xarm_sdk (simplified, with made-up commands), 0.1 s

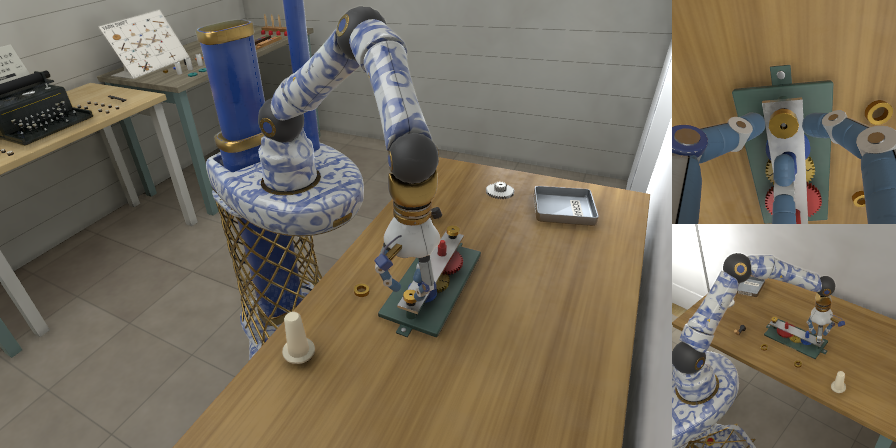R 583 -76 931, 0 0 -100, -97 23 0, 35, tips 0 -26 147, 22 13 146, -22 13 146. Base. Camera 1027 -524 1504, -68 46 -57, 60 79 -8
arm.set_servo_cartesian([582.7, -76.2, 931.0, 179.7, -0.1, -103.6])
arm.set_gripper_position(211)
arm.move_thumb(0.0, -25.8, 146.7)
arm.move_index(21.9, 12.7, 146.3)
arm.move_middle(-22.3, 12.9, 146.4)
base.move(0.0, 0.0, 0.0)

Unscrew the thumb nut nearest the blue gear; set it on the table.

arm.set_servo_cartesian([583.3, -76.9, 919.6, 179.7, -0.2, -103.5])
arm.set_gripper_position(214)
arm.move_index(22.2, 12.8, 146.4)
arm.move_middle(-22.6, 13.1, 146.5)
base.move(-0.1, 0.1, 0.0)
